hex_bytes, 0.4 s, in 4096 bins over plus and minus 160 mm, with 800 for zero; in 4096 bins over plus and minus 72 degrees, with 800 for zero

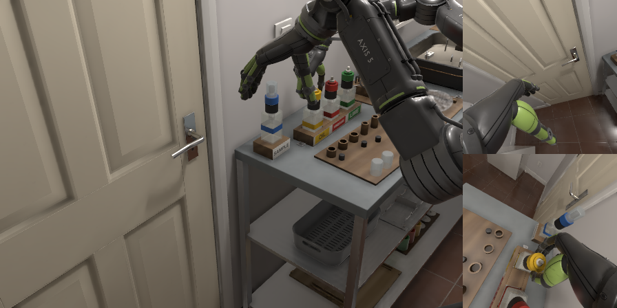R 231 669 1372, 18 98 11, -79 21 -58, 35, tips 15 21 124, 23 72 125, 6 71 126, -10 43 56, -22 41 50. L 74 388 797, 0 100 0, 91 0 -42, 96, tips 15 12 123, 21 -106 124, 4 -106 125, -13 -107 122, -28 -104 102. Base. Camera 831, -2 54 84, 100 4 0

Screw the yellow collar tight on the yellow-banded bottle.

8017FC8077F88178568887E86DB8358108A68118018CE82A800800800800800800800800800800800800000800800800800800800800800800800800800800800800800800800
